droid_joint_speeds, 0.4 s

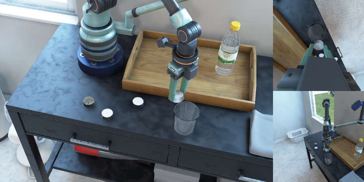R joints -55 19 104 58 0, 232 330 909, -2 -3 -100, 82 -58 0, 37. Camera 946 378 1673, -66 -16 -73, -25 97 1

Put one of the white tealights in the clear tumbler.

[-0.09, 0.25, -0.28, -0.04, 0.01, 0.62]
